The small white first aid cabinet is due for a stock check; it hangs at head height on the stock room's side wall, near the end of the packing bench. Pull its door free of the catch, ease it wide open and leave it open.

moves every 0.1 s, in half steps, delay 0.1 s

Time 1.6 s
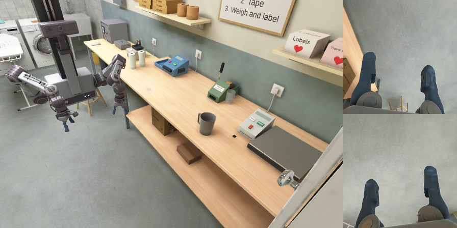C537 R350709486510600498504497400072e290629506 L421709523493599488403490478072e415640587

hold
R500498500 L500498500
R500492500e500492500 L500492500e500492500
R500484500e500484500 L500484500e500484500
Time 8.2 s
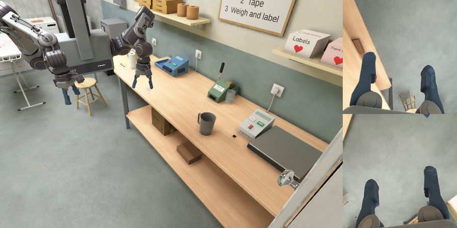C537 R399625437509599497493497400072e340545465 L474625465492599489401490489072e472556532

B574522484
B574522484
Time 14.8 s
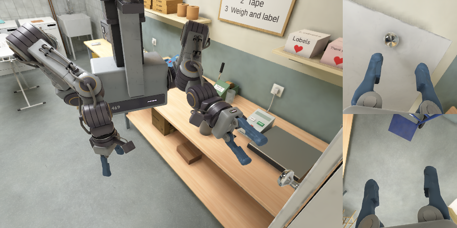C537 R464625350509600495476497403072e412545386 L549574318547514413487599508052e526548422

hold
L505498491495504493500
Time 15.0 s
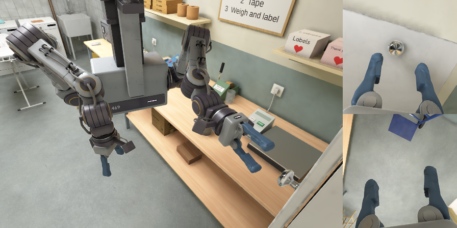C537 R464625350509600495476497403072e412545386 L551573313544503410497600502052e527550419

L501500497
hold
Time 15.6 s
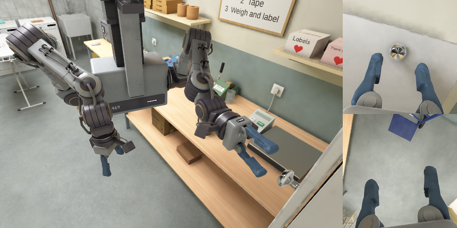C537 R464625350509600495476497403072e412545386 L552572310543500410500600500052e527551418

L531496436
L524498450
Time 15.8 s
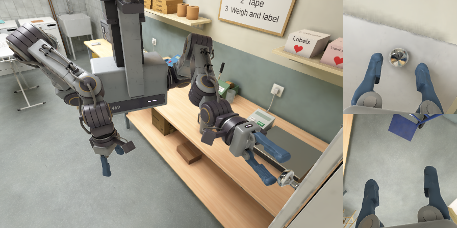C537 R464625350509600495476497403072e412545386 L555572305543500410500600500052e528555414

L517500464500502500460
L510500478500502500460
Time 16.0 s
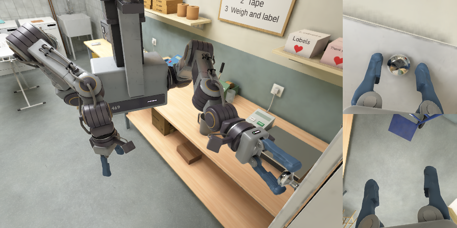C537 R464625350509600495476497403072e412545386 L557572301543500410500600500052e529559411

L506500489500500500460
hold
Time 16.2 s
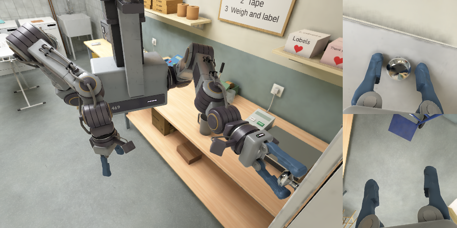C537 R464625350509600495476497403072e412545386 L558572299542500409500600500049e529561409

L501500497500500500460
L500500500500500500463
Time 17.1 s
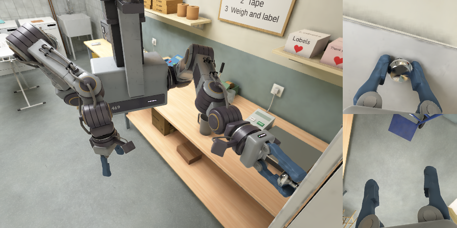C537 R464625350509600495476497403072e412545386 L558571299542500409500600500029e529561409

L484500523500508500500
L477500537500514500500
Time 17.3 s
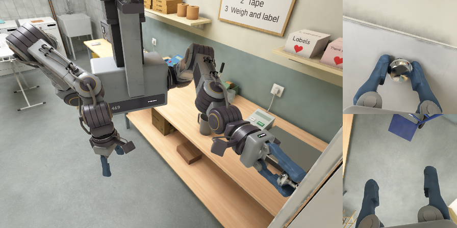C537 R464625350509599495476497403072e412545386 L558571299542500409500600500029e529561409

L467500554500518500500
L462500567500522500500e508438568
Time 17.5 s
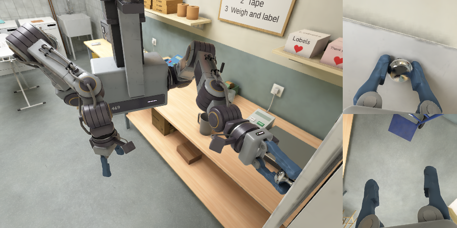C537 R464625350509600495476497403072e412545386 L556571301538499408500600500029e530559410

L461500574501522502500
L461500585503526501500
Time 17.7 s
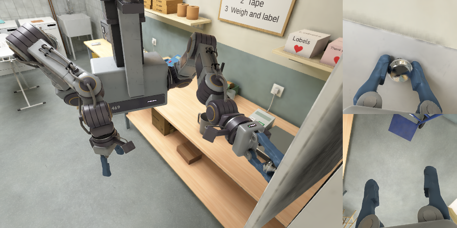C537 R464625350509600495476497403072e412545386 L553571307532499405501600499029e531554416

L461500598503528501500
L463500608503530501500
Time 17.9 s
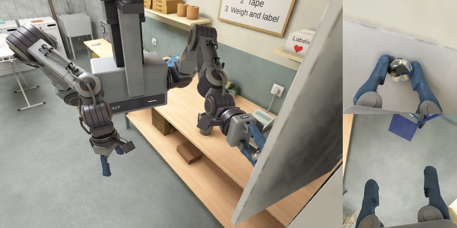C537 R464625350509600495476498403072e412545386 L550571313526499403501600499029e532550422

L469500617503532501500
L476500618503532501500
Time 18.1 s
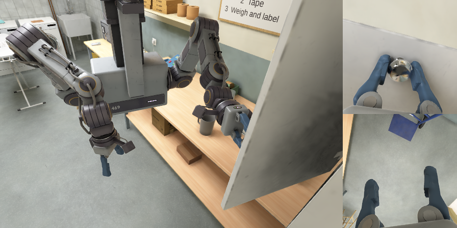C537 R464625350509600495476498403072e412545386 L547571322517499402501600499029e534546430

L483500610503528501500
L491502598503522503500e586512604
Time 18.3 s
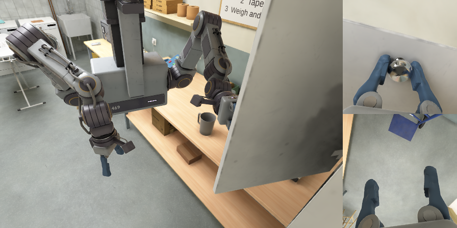C537 R464625350509600495476498403072e412545386 L545571331508499400501600499029e537543439

L496502589503520503500e640556609
L500502594502522504500e685614617
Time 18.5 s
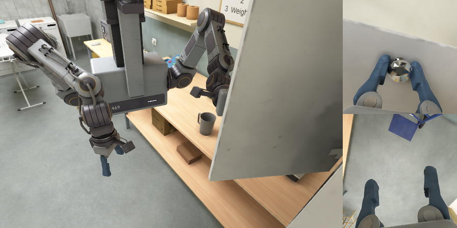C537 R464625350509600495476498403072e412545386 L544571339502500400501600500029e542542447

L505500605501524502500e693668620
L512500615499526503500e668706613
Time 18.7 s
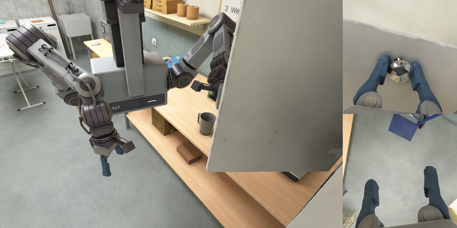C537 R464625350509599495476497403072e412545386 L544571346496501400501600501029e555548455

L519500621499526503500e629724598
L527500621497524503500e585722583
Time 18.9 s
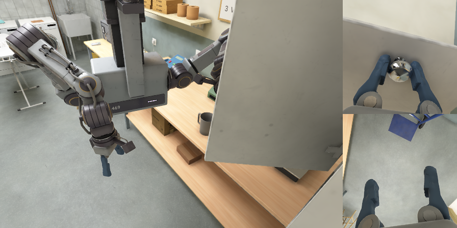C537 R464625350509599495476498403072e412545386 L545571355489501401501600501029e570562465

L534500621497524503500
L541500617497522503500
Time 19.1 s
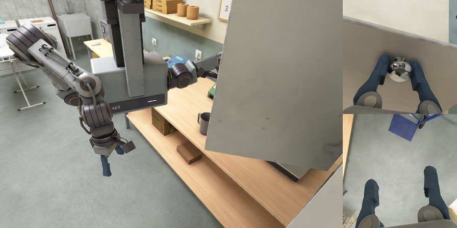C537 R464625350509599495476498403072e412545386 L547571365482501402501600501029e578580472

L549500616497520503500e497656547
L556500611497518503500e483624545
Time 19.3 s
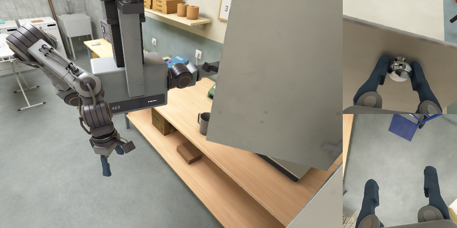C537 R464625350509599495476498403072e412545386 L550571374476501403502600501029e581595477

L562500610497516503500e474596549
L569500605499516503500e469568553
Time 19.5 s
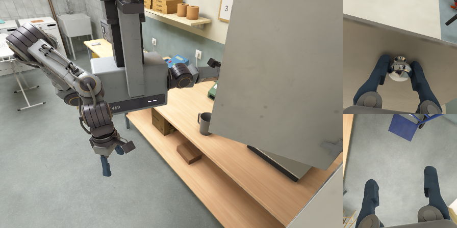C537 R464625350509599495476497403072e412545386 L554571382471501404501600501029e580606480

L576500602499514503500e470546551
L582500597499514503500
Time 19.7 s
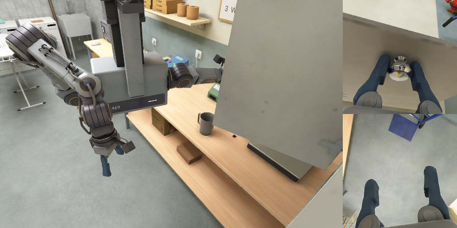C537 R464625350509599495476497403072e412545386 L560571391466501406501600500029e578612484

L586500591499512503500
L590500585501512502500
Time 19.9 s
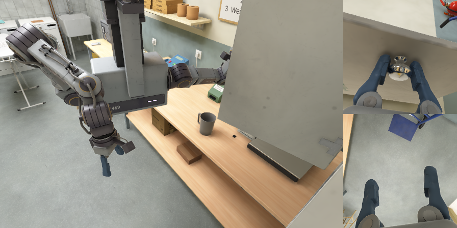C537 R464625350509599495476497403072e412545386 L566571398462500407501600500030e575615487

L593500577501510502500
L589500568501508502500
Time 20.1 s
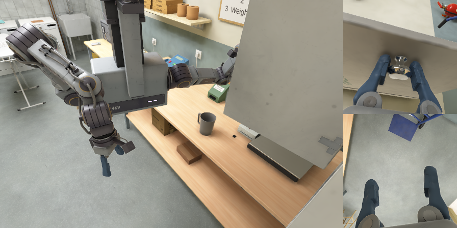C537 R464625350509599495476497403072e412545386 L573571404459500409501600500030e574615489

L582500558502506504500
L570500545500504504500
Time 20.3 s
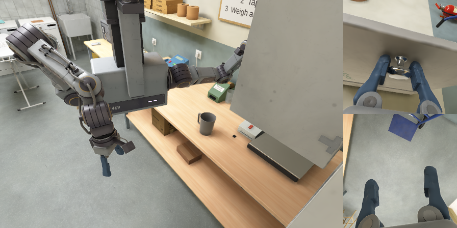C537 R464625350509599495476497403072e412545386 L581571410457501410502600500030e575614489

L557500536502504504500
L543500527
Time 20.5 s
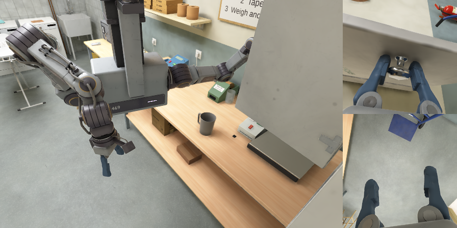C537 R464625350509599495476497403072e412545386 L586571413455500410501600500030e575610489

L530500519501502502500e505470498
L517500514e499482503
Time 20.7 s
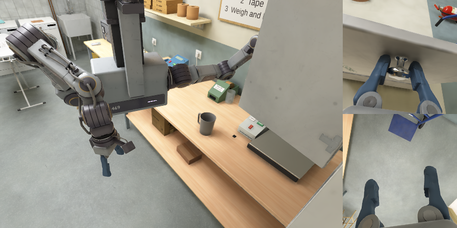C537 R464625350509599495476497403072e412545386 L590571414455500411501600500029e576607488

hold
L504500509
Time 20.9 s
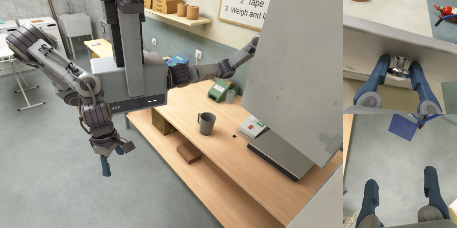C537 R464625350509599495476497403072e412545386 L591571415454500411501600500029e576606488

hold
hold
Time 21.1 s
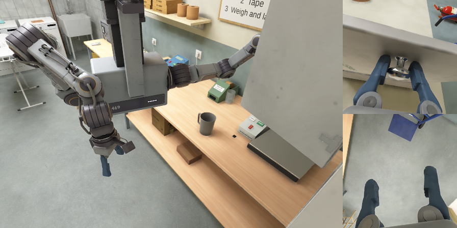C537 R464625350509600495476497403072e412545386 L591571415454500411501600500029e576605488

hold
L500500504
L500500500501500502517
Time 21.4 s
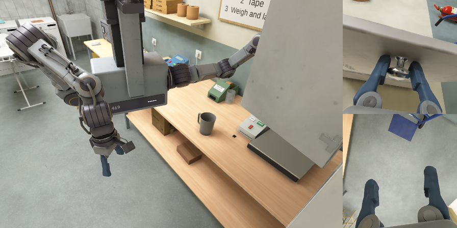C537 R464625350509600495476497403072e412545386 L591571415454500411501600500029e576605488

hold
hold
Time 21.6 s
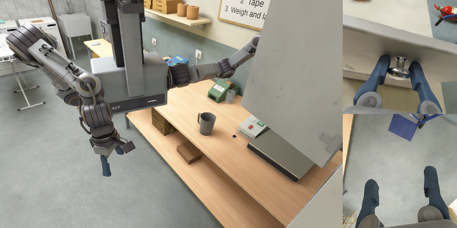C537 R464625350509600495476497403072e412545386 L591571415454500411501600500031e576605488

hold
hold
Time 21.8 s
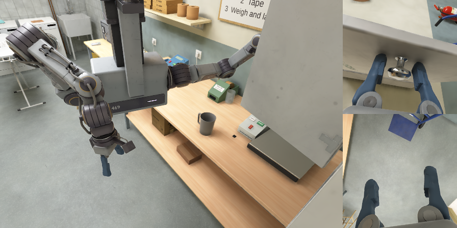C537 R464625350509600495476497403072e412545386 L591571415454500411501600500045e576605488

hold
L500500504500498500526
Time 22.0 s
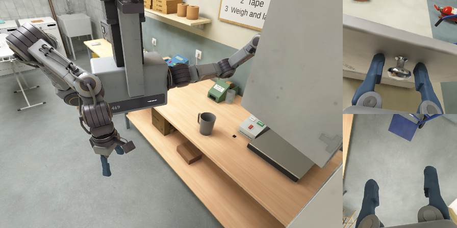C537 R464625350509600495476497403072e412545386 L591571415454500411500600500046e576605488

L502500525500496500500e488502518
L504500553500490500500e478506538
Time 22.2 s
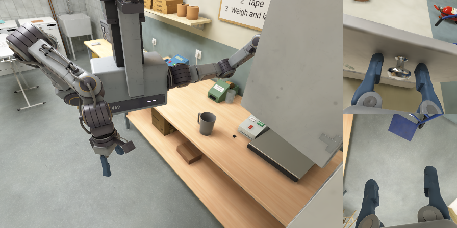C537 R464625350509600495476497403072e412545386 L591571415455500411500600500054e576605488

L508500588500480500500e459510564
L511500613500470500500e438512587
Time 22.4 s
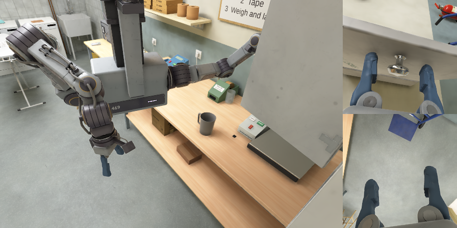C537 R464625350509600495476497403072e412545386 L592571419457500410500600500071e575605490

L510500622500462500500e424516595
L511498618500462500500e420508590
